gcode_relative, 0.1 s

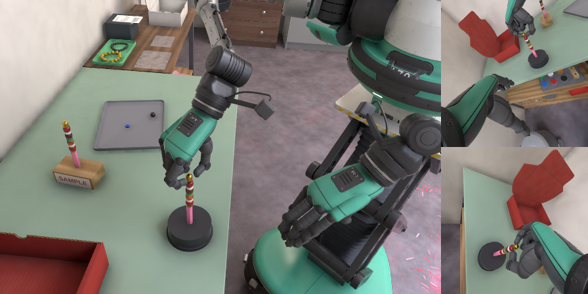R 541 -164 153, -1 -1 -100, 100 2 -1, 8, tips 18 30 106, 18 63 108, 7 43 74, -10 40 66, -22 39 57. L 437 52 146, 1 -1 -100, -86 51 -1, 96, tips 15 12 123, 21 -106 124, 4 -106 125, -13 -107 122, -28 -104 102. Camera 829 191 617, -55 -54 -64, -72 69 5

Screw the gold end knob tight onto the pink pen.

T1 G91 G1 X0.2 Y0.4 Z-0.4 A-0.3 B0.1 C9.9 S8.2
